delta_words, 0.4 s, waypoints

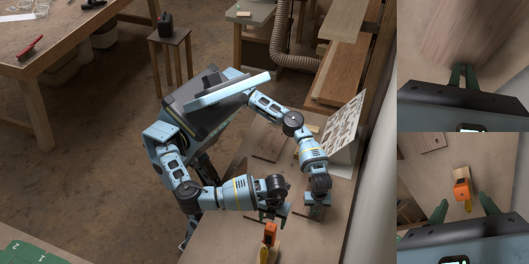R 215 1274 859, 0 100 0, 90 0 -43, 72. L 452 1502 1059, 1 100 -1, 100 -1 -10, 13. Base. Camera 2312, -3 68 73, 100 5 0

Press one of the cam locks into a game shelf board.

R right 0 tipaway 0 L down 5 away 3 cw 1 close 13 B500500500
